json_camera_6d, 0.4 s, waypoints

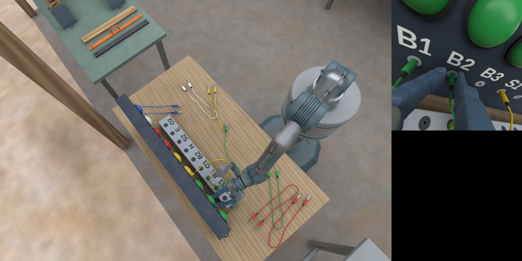R 80 327 1189, -77 55 32, -53 -83 14, 23. Base. Camera 1382, -9 -35 -93
{"arm": {"position": [0.080, 0.327, 1.189], "rotation": [-0.350, 0.063, -0.935, -0.535, -0.833, 0.144], "gripper": 0.023}, "base": [0.000, 0.000, 0.000]}

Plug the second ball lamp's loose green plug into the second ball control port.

{"arm": {"position": [0.084, 0.323, 1.187], "rotation": [-0.343, 0.055, -0.938, -0.531, -0.835, 0.145], "gripper": 0.023}, "base": [0.000, 0.000, 0.000]}
